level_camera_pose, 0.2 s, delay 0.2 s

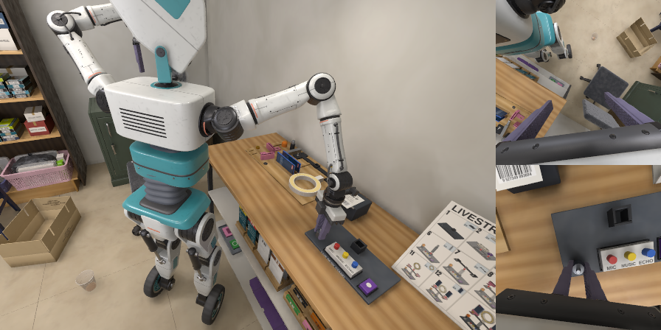R 323 682 564, 0 100 0, 16 0 -99, 25. L -436 248 1127, 0 100 0, -94 0 35, 128. Base. Camera 720, 3 56 83, 100 -6 0
R581671391500600500516500401025 L391562532500600500406500535128 B500500500

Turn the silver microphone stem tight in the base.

R581671391500600500439500421020
